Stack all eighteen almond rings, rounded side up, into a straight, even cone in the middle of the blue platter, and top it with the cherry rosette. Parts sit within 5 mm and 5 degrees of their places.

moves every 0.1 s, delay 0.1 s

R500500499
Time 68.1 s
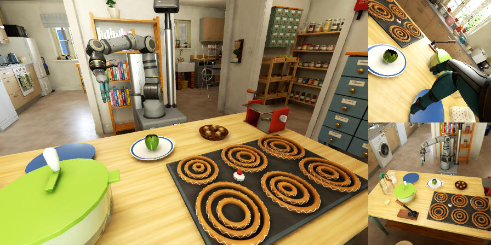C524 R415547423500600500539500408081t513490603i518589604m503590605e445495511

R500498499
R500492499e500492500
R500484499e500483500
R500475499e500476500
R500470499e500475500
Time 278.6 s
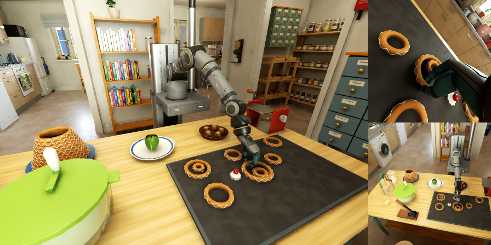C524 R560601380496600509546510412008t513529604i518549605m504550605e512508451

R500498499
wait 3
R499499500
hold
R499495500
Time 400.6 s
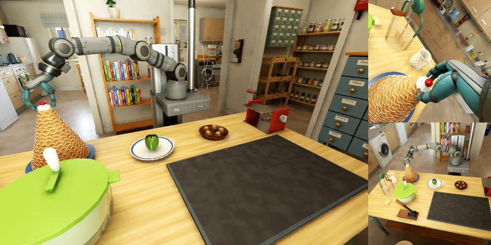C524 R372546391500600500421501439045t512510605i518568606m503567605e446503465

hold
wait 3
R501495500
R501490500t500497500i499503500m500503500
R503481502t500491500i499509500m500509500
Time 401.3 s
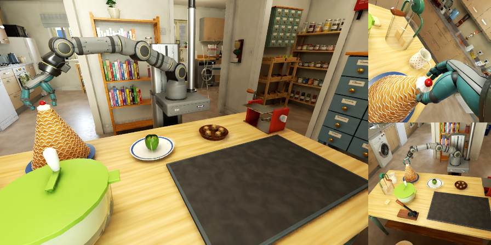C524 R372545391500600500421501439048t512509605i518570606m503570605e446503465

R506475505t500489500i500510500m500511500
R514471513m500508500
R524474522e520452527
R534481532e530442537
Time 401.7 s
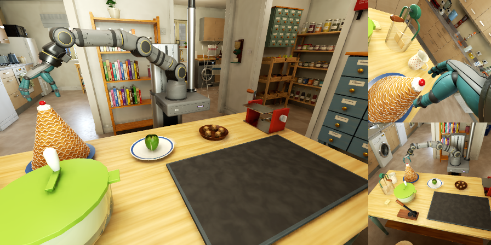C524 R375536394500600500421500439069t512498605i518580606m503580606e447498467

R540489538e536446540
R539496537
R534500532500500499500
R524502523
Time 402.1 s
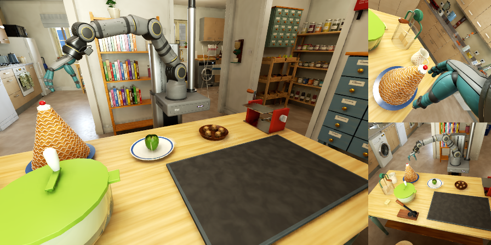C524 R388532407500600500421499439070t512497605i518580606m503580605e459479481

R516502515
R508501507
hold
R501500500
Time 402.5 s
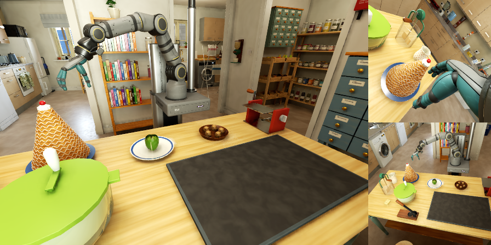C524 R393533413500600499421500439070t512497605i518580606m503580605e465473487

hold
hold
hold
hold
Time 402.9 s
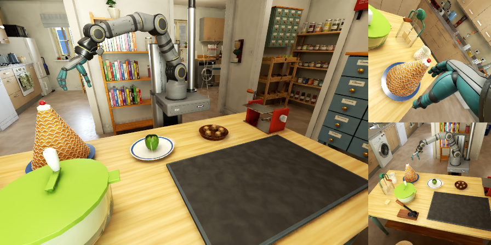C524 R393533413501600500421500439070t512497605i518580606m503580605e466473487

hold
hold
hold
hold
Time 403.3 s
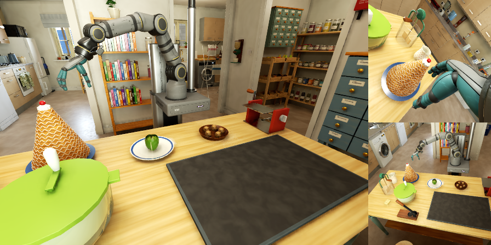C524 R393533413501600500421500439070t512497605i518580606m503580605e465473487

done
